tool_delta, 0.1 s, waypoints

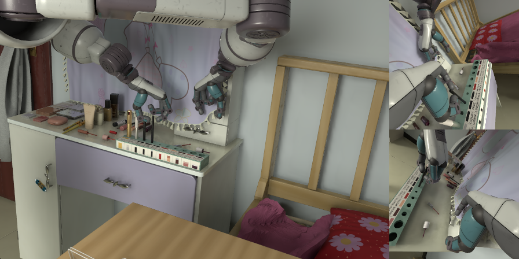R 86 407 1371, 19 98 3, -70 11 71, 44, tips 21 14 150, 21 102 151, 9 54 93. L -113 441 1320, 6 100 2, -96 6 -29, 7, tips 24 -39 133, 26 -78 135, 9 -54 93. Base. Camera 551, 3 33 94, 100 -8 0

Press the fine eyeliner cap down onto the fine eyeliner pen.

R500500500500500500499t500500500m500500500 L500500500500500500501t500500500i500500500m500500499 B500500500
